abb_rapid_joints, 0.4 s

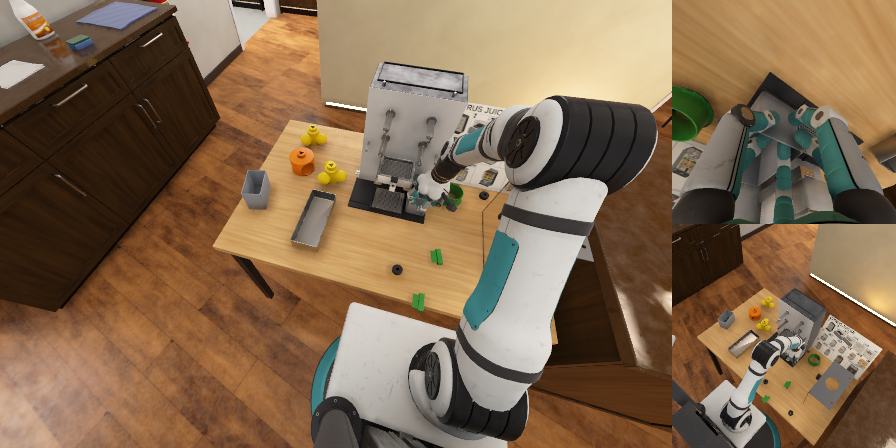R joints -4 34 104 12 38 -79, 612 67 97, 8 13 -99, 27 95 14, 28, tips 0 -22 146, 21 -7 146, 13 17 146, -13 18 146, -21 -7 146. Torso joints 604. Base. Head 16 58. Camera 9 206 815, 51 15 -85, 28 -96 0
MoveAbsJ [-3.7,34.3,103.5,11.6,37.7,-79.0], vmax, fine, tool0;
g_MoveTo 27.8;
Set_thumb [0.0,-21.8,146.4];
Set_index [20.7,-6.6,146.5];
Set_middle [12.7,17.4,146.5];
Set_ring [-13.3,18.0,146.4];
Set_little [-21.0,-6.8,146.4];
Set_torso [603.9];
Set_base [0.0,0.0,0.0];
Set_head [16.0,58.1];

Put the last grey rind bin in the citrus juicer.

MoveAbsJ [-3.7,31.7,104.5,11.2,39.2,-78.5], vmax, fine, tool0;
g_MoveTo 28.3;
Set_index [20.9,-6.5,146.4];
Set_middle [12.6,16.9,146.7];
Set_ring [-13.4,17.9,146.3];
Set_little [-20.8,-6.9,146.4];
Set_base [0.2,0.2,0.0];
